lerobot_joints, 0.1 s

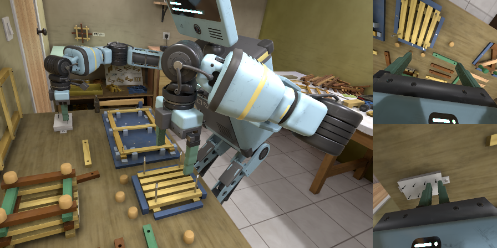R joints 128 35 -97 69 -85 88 -136, 640 -271 56, 0 0 -100, 17 99 0, 15. L joints 145 57 -90 100 105 -105 45, 500 329 209, 0 0 -100, 0 100 0, 110. Torso joints 318. Base. Camera 742 682 505, -54 -71 -45, -82 56 11
{"right_j1.pos": 128.2, "right_j2.pos": 34.7, "right_j3.pos": -97.2, "right_j4.pos": 69.0, "right_j5.pos": -84.6, "right_j6.pos": 87.7, "right_j7.pos": -136.4, "right_grip.pos": 14, "left_j1.pos": 144.6, "left_j2.pos": 57.1, "left_j3.pos": -90.1, "left_j4.pos": 99.8, "left_j5.pos": 104.9, "left_j6.pos": -105.4, "left_j7.pos": 44.8, "left_grip.pos": 100, "t1.pos": 318.1, "forward.pos": 0.0, "left.pos": 0.0, "turn_left.pos": 0.0}

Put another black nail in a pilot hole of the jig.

{"right_j1.pos": 127.0, "right_j2.pos": 33.9, "right_j3.pos": -97.3, "right_j4.pos": 67.8, "right_j5.pos": -85.1, "right_j6.pos": 86.7, "right_j7.pos": -136.7, "right_grip.pos": 14, "left_j1.pos": 144.6, "left_j2.pos": 57.1, "left_j3.pos": -90.1, "left_j4.pos": 99.8, "left_j5.pos": 104.9, "left_j6.pos": -105.5, "left_j7.pos": 44.8, "left_grip.pos": 100, "t1.pos": 318.1, "forward.pos": 0.2, "left.pos": -0.1, "turn_left.pos": 0.0}
